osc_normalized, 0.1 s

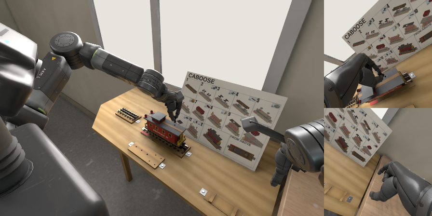R 445 -327 197, 0 0 -100, 100 0 0, 41, tips 15 8 124, 15 85 125, 7 43 74, -10 40 66, -22 39 60. L 513 53 156, 1 -3 -100, -100 0 -1, 1, tips 15 -34 124, 16 -58 126, 6 -44 67, -10 -41 59, -22 -41 53. Base. Camera 57 -278 586, 62 54 -56, 64 -77 -3

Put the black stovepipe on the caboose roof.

[-0.002, -0.001, 0.001, 0.000, 0.000, 0.000, 0.14, 0.000, 0.000, 0.000, 0.000, 0.000, 0.000, 0.000, 0.000, 0.000, 0.000, 0.000, 0.000, 0.000, 0.000, 0.000, -0.001, 0.002, -0.006, 0.001, -0.004, -0.003, 1.00, 0.000, 0.000, 0.000, 0.000, 0.000, 0.000, 0.000, 0.000, 0.000, 0.000, 0.000, 0.000, 0.000, 0.000, 0.000, 0.000, 0.000, 0.000]
